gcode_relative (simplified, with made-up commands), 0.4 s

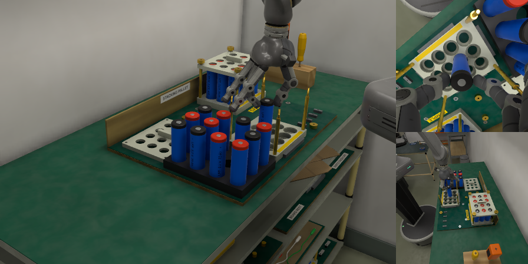R 497 111 145, 1 4 -100, 24 97 4, 37, tips 0 -32 175, 30 107 171, 0 28 178, -30 107 171. Base. Camera -393 843 623, 77 -45 -45, -50 -87 2

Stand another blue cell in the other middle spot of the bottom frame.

G91 G1 X-4.4 Y8.8 Z46.4 A0.0 B0.0 C0.0 S43.2
M100 (thumb) 0.0 0.0 0.1
M100 (index) 0.0 7.0 -5.2
M100 (middle) 0.0 1.8 0.1
M100 (ring) 0.0 10.4 -7.8
